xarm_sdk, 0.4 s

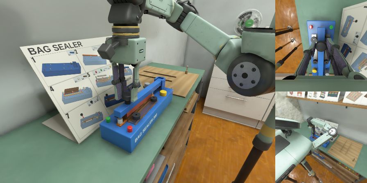R 526 174 143, 0 1 -100, 100 0 0, 31. Base. Camera 323 460 323, 46 -77 -45, -86 -51 0
arm.set_servo_cartesian([526.2, 173.8, 142.7, 180.0, -0.8, 90.0])
arm.set_gripper_position(221)
base.move(0.0, 0.0, 0.0)

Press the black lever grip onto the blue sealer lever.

arm.set_servo_cartesian([526.3, 171.8, 138.9, 179.9, -0.6, 90.0])
arm.set_gripper_position(2)
